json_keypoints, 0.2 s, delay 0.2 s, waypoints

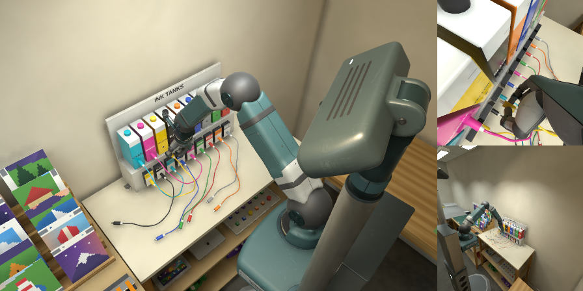R 634 -5 149, 33 57 -75, -7 -78 -62, 1, tips 18 34 106, 18 56 108, 7 45 62. Base. Camera -110 531 1197, 46 -50 -74, -73 -68 1
{"arm": {"points": [593.8, -73.7, 239.0, 634.3, 3.0, 155.3, 632.7, -13.7, 142.0], "thumb": [17.9, 34.2, 106.2], "index": [18.5, 56.5, 108.1], "middle": [6.6, 44.8, 62.1]}, "base": [0.0, 0.0, 0.000]}

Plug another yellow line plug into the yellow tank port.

{"arm": {"points": [623.1, -76.2, 238.5, 663.4, 0.0, 154.4, 661.9, -15.6, 142.0], "thumb": [18.7, 39.6, 103.9], "index": [19.3, 50.3, 104.9], "middle": [6.5, 44.8, 63.0]}, "base": [0.5, 0.0, -0.001]}
